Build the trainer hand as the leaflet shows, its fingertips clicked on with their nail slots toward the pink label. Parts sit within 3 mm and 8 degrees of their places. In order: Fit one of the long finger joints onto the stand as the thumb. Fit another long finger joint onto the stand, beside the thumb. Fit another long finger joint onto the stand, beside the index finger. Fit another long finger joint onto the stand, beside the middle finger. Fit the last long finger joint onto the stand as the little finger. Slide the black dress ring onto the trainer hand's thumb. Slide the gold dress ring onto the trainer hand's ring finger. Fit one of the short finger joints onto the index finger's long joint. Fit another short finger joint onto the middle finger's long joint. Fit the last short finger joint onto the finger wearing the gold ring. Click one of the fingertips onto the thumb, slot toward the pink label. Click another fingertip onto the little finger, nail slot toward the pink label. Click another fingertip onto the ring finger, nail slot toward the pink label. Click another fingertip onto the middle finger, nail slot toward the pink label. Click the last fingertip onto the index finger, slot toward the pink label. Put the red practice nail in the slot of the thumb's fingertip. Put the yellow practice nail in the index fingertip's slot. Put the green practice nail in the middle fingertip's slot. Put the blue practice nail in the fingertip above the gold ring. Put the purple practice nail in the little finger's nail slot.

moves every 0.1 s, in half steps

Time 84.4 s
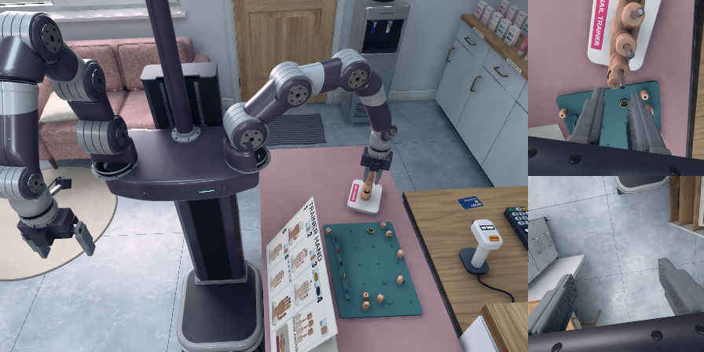C545 R383678368500600501600500505094e388571417 L591732475501600500595499469029e553618465

L503494432501470502500
L505514413501450502503
L503538414500436500500
L501558428500428500504
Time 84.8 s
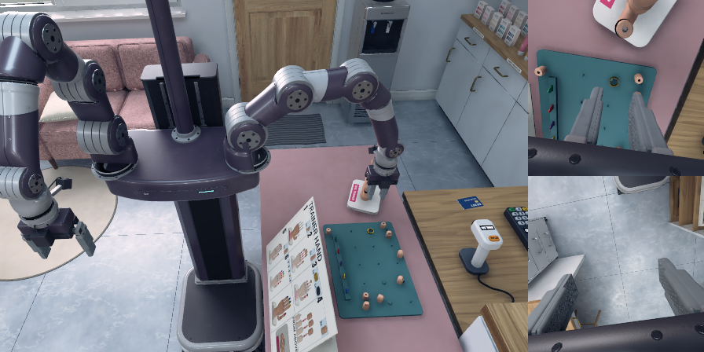C545 R383678368500600501600500505094e388571417 L592736460500600501600500501032e555619454

L500574449498424501500
L501584466499426498500
L499586480499436498500
L499576489499450498500
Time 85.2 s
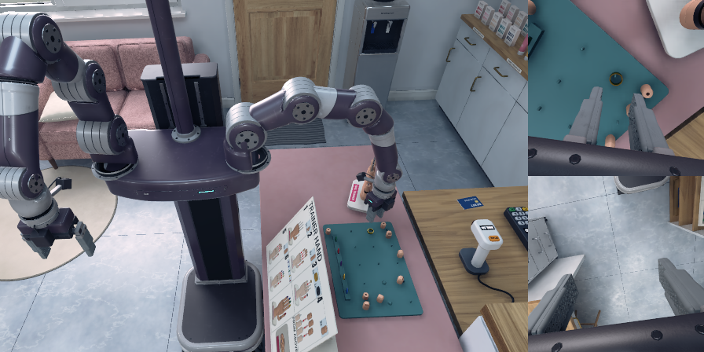C545 R383678368500600501600500505094e388571417 L592756451499600500583501556033e560635449

L499558494499468498500
L498538496501486497500
L497520499
L498504501499498498500
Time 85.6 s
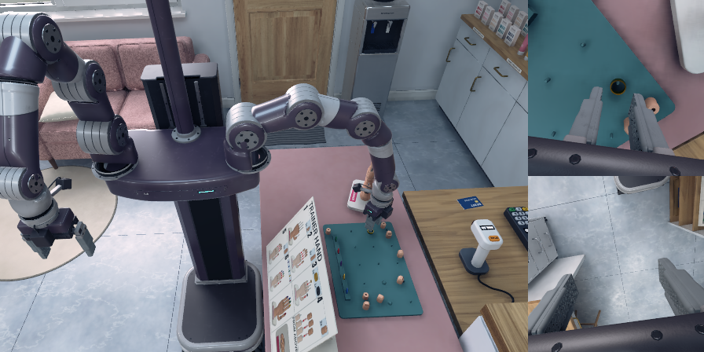C545 R383678368500600501600500505094e388571417 L592763450500600500576500565033e561644448

hold
hold
L498510501
L499524503
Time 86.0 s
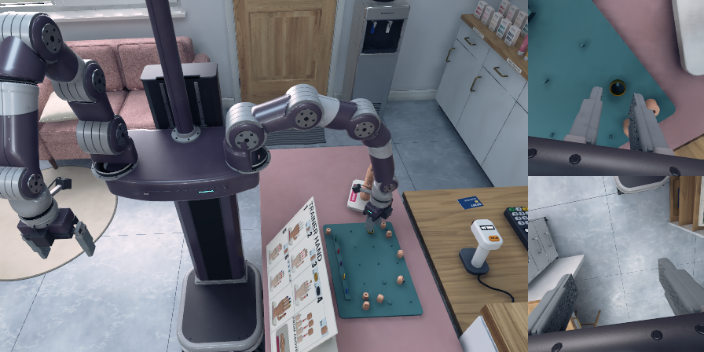C545 R383678368500600501600500505094e388571417 L592765450500600500576500565033e561645448

L499530503
L499532503
L499528503
L498522501
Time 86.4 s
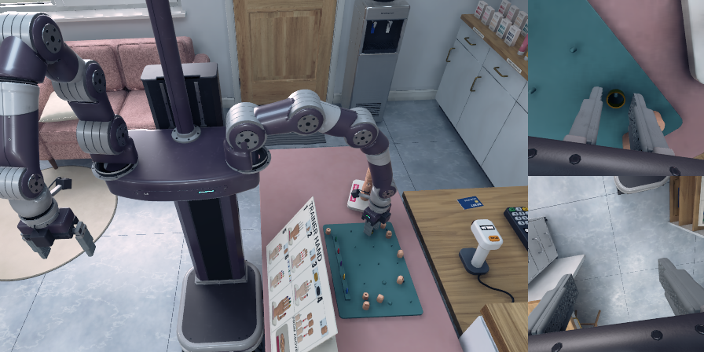C545 R383678368500600501600500505094e388571417 L592772451500600500576500565033e561652449

L498512501
hold
hold
L497498499500500500467
hold
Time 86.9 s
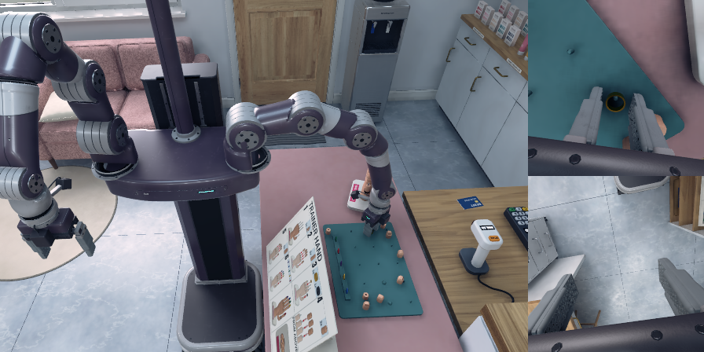C545 R383678368500600501600500505094e388571417 L592773451500600500576500565031e560654449

hold
hold
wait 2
L498476501
L498452501
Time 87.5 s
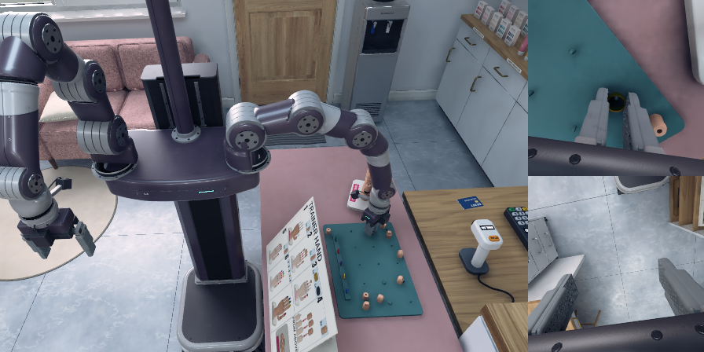C545 R383678368500600501600500505094e388571417 L592772451500600500576500565021e560652449

L498424501
L498404501
L498390501
L498384501
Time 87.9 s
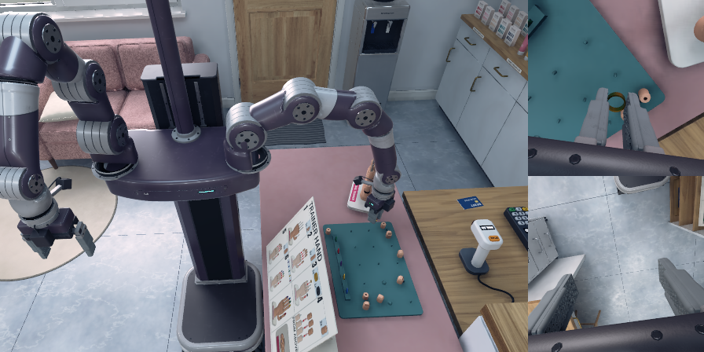C545 R383678368500600501600500505094e388571417 L592752451501600500576499565021e559633449

L499384503
L500388509
L501396526499504503500
L502410546499510503500
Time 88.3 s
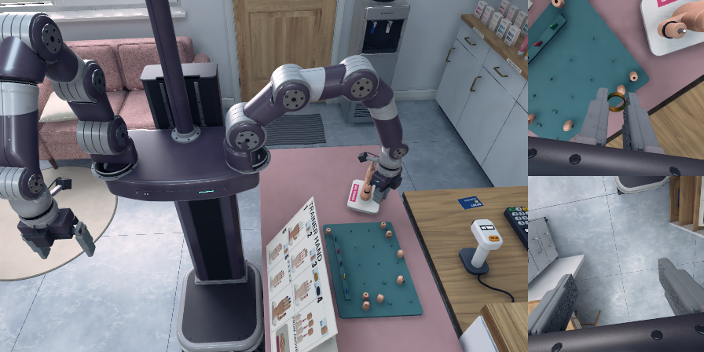C545 R383678368500600501600500505094e388571417 L593728454501600500577500564021e553613450

L504432567501530502500
L506452581500552500500
L508474585500566500500
L508488585500572500500
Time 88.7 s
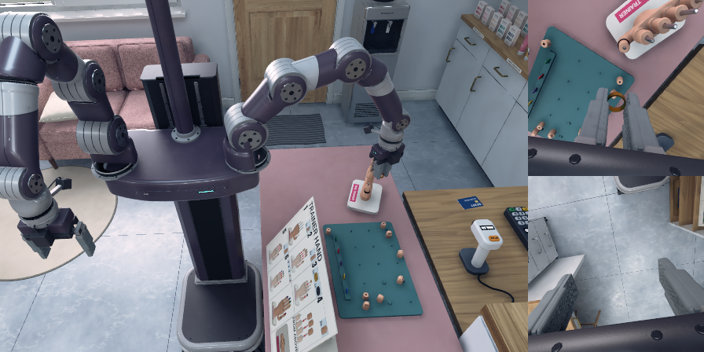C545 R383678368500600501600500505094e388571417 L594717467500600499591500540021e549608459

L507498583502574499500
L506500581502572499500
L504500578502562499500
L504498573501550497500
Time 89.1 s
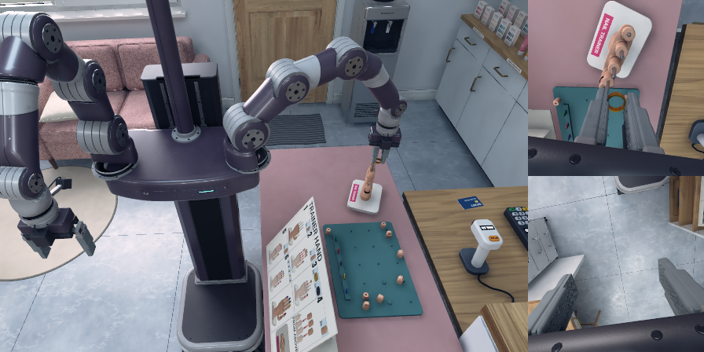C545 R383678368500600501600500505094e388571417 L596717488499600499598501482021e549612469

L503500556501532497500
L501500539502516499500
L501498520
hold
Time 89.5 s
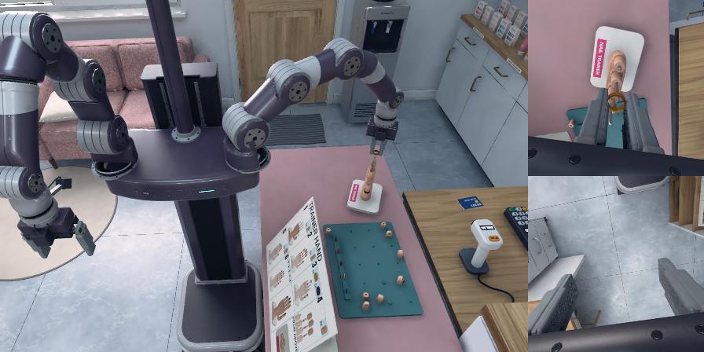C545 R383678369500600501600500505094e388571417 L597717497500600500594500466021e549615474

hold
hold
hold
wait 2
L498498496
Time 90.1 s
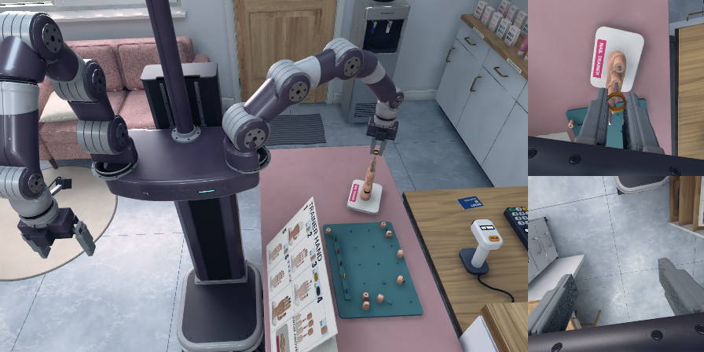C545 R383678368500600501600500505094e388571417 L597717497500600500594500467021e549615474

hold
hold
hold
L498502501
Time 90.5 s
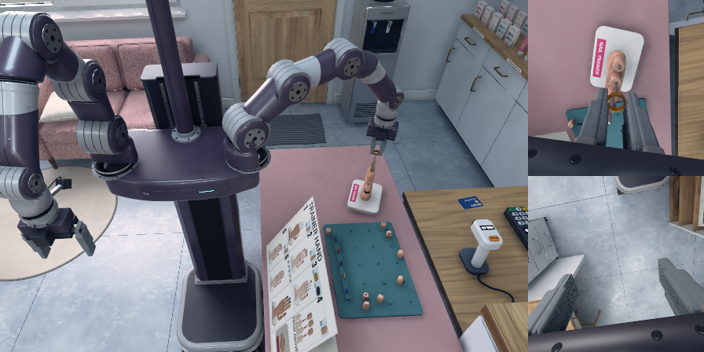C545 R383678368500600501600500505094e388571417 L597717497500600500594500467021e549615474

L498510501
L498522501
L500534500
L500536500
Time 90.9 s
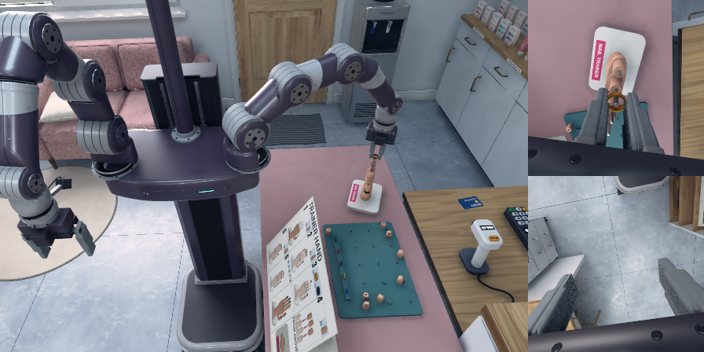C545 R383678368500600501600500505094e388571417 L597723497500600500594500467021e550619475

L497530499
L497516499
hold
hold
hold
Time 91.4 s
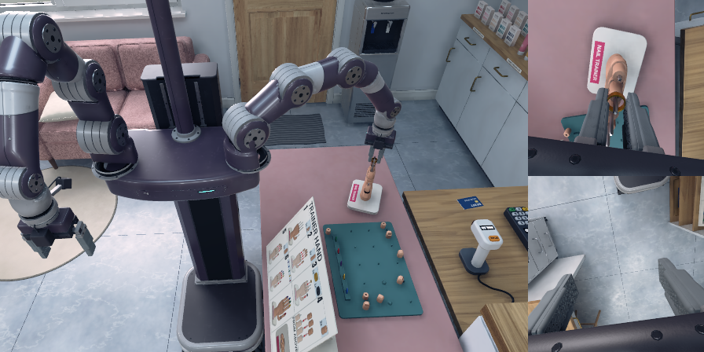C545 R383678368500600501600500505094e388571417 L597727497500600500594500467021e551622475

L498502501500502500500
L498508501
L497508499
L498504496
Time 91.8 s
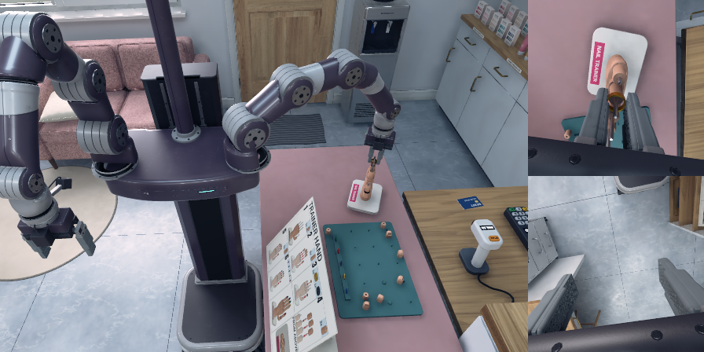C545 R383678368500600501600500505094e388571417 L597728497500600500594500466021e551623475

L498504496
L496504497
L497504499
L497504499
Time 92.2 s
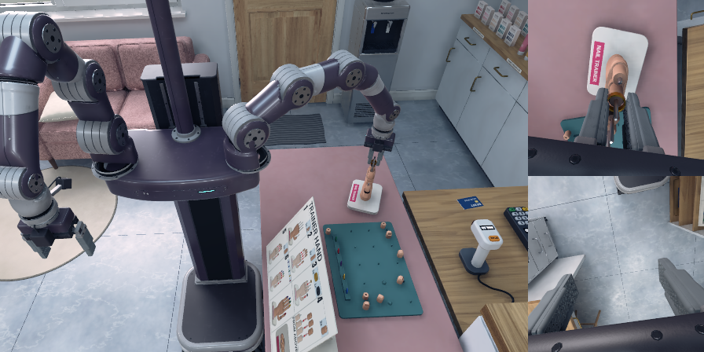C545 R383678368500600501600500505094e388571417 L597729497500600500594500466021e552624475

hold
hold
hold
L499514498
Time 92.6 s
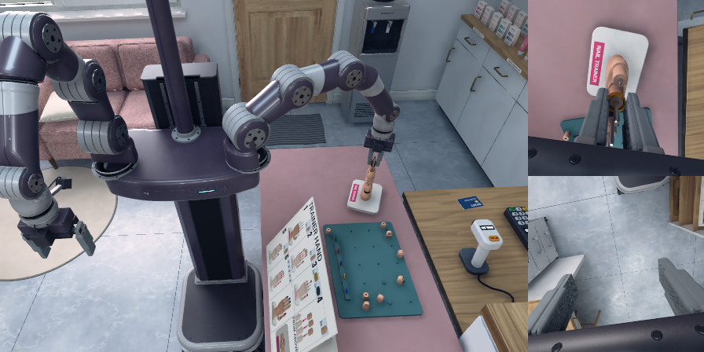C545 R383678368500600501600500505094e388571417 L597730497500600500594500466021e552624475

L500530500
L500532500
L497524499
L497514499
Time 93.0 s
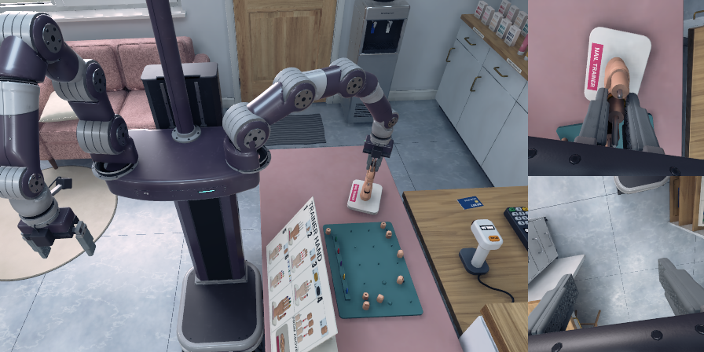C545 R383678368500600501600500505094e388571417 L597737497500600500594500466021e553630476

L497502499500500500515
L497498499500500500508
hold
hold
hold
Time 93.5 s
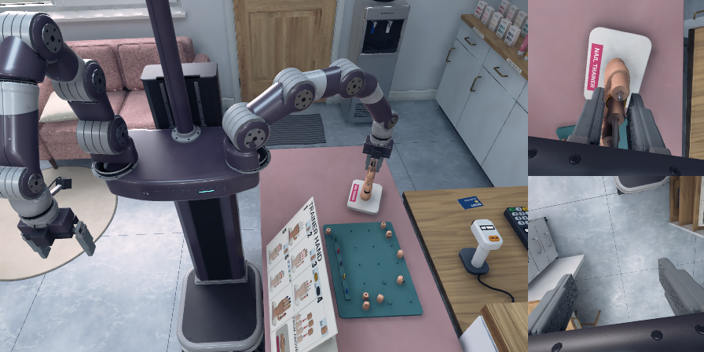C545 R383678368500600501600500505094e388571417 L597737497500600500594500466029e553630476

hold
L497476499
L497450499
L497426499
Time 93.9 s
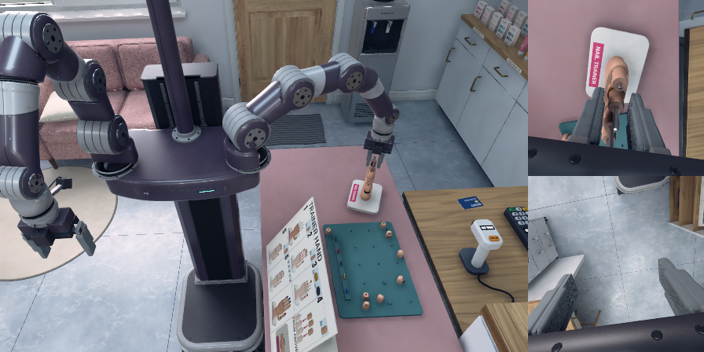C545 R383678368500600501600500505094e388571417 L597731497500600500594500466029e552626476

L499414498
L501416493
L503432483
L506460462
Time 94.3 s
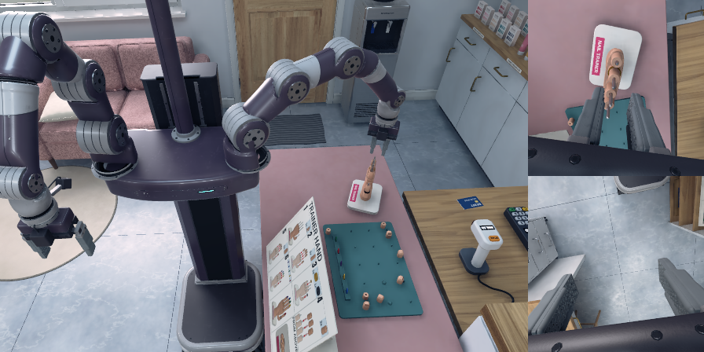C545 R383678368500600501600500505094e388571417 L598714495500600500594500466029e549614473

L510486438
L514510415
L515532402
L514556409
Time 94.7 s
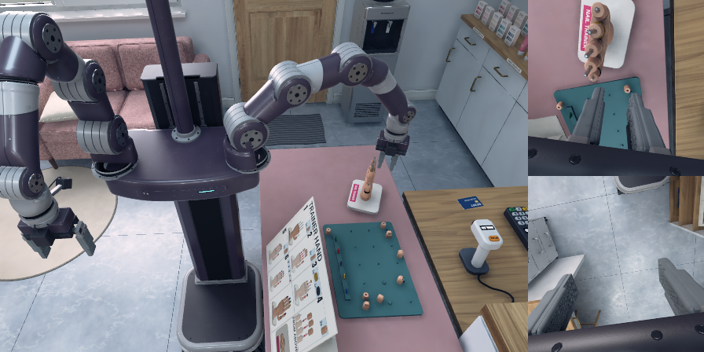C545 R383678368500600501600500505094e388571417 L601719476500600500594501466029e552613463

L511576421
L509592436
L510602451
L507606459
